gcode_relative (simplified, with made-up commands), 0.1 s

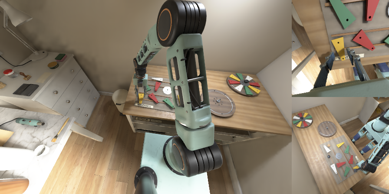R 423 250 855, -13 1 -99, 9 -100 -2, 50. Base. Camera -11 145 1508, 53 8 -84, 14 -99 0

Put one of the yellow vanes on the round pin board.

G91 G1 X0.1 Y0.2 Z-7.2 A0.0 B0.0 C0.5 S49.9
